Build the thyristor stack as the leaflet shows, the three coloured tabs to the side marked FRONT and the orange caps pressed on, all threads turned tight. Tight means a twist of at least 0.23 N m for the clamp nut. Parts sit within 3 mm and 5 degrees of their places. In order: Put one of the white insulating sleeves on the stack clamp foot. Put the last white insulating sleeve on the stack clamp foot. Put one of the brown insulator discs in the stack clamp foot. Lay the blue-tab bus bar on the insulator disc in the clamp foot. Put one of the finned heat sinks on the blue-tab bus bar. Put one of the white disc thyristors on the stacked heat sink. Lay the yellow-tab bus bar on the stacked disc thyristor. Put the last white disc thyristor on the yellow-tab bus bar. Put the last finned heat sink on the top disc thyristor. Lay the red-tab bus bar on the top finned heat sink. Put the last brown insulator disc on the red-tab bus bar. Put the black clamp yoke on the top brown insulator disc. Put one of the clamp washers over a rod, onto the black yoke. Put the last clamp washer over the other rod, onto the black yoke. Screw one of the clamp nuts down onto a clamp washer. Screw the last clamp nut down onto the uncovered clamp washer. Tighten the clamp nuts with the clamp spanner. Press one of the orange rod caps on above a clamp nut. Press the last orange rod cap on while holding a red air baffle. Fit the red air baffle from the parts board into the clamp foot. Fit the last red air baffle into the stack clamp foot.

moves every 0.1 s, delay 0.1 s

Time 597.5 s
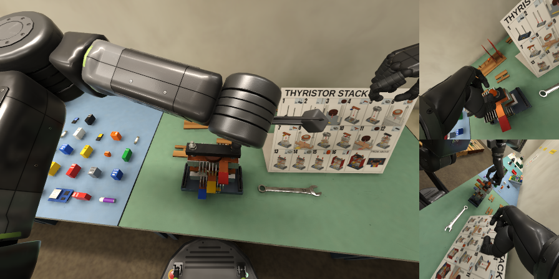C552 R603558322500600500400500500017t517525607i517569608m506544575r490540566l479539559e633527252 L518579309500600500493500400009t517470607i518435608m506457571r490459563l479461557e440527307 E500548

Lt500502499m500499503r500500502
L499500500r500500502
L499506500r500500502
L499512499
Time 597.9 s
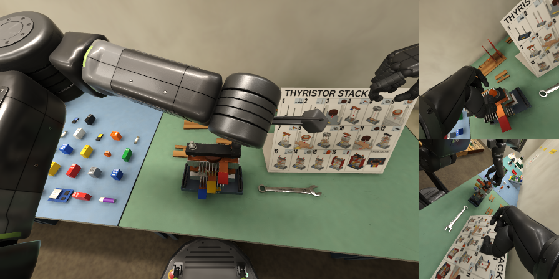C552 R603558322500600500400500500017t517525607i517569608m506544575r490540566l479539559e633527252 L518580309500600500493500400013t517473607i517434608m506456574r490459565l479461559e440527308 E500548

L499514499r500501501
L499511499
L499506499
hold
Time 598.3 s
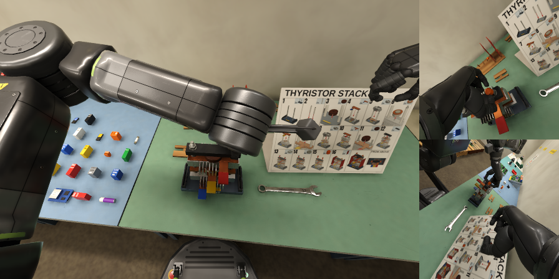C552 R603558322500600500400500500017t517525607i517569608m506544575r490540566l479539559e633527252 L518584309500600500493500400013t518473606i517434608m506456574r490460566l479461559e441530308 E500548

hold
Lt500497500i500503500
Lt500495500i501505500
Li501505500
Li501505500
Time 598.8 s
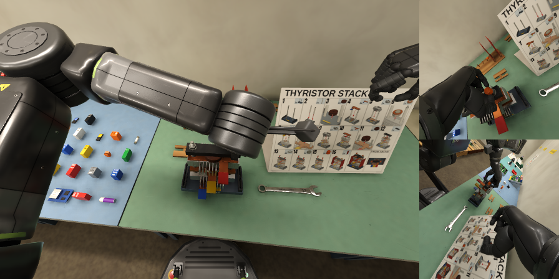C552 R603558322500600500400500500017t517525607i517569608m506544575r490540566l479539559e633527252 L518585309500600500493500400010t518471607i518436608m506456574r490460566l479461559e441530308 E500548

Lt500503500i500505500
Li500505500
Lt500500499i500502499
Lt500497499i500502498m500500497r500500497l500499498
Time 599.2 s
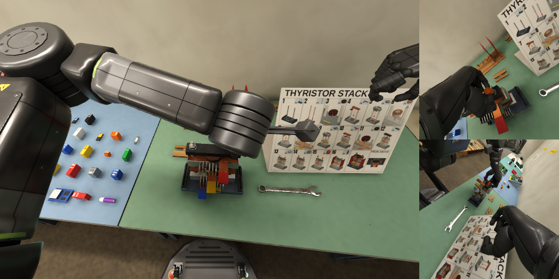C552 R603558322500600500400500500017t517525607i517569608m506544575r490540566l479539559e633527252 L518585309500600500493500400008t517471607i518441609m506456574r490460566l479461559e441530308 E500548

Lt500496498i500502497l501500497
Lt500497499i500503498m500500497r500500497
Lm500500497r500500497l500500498
Lm500500497l500499498
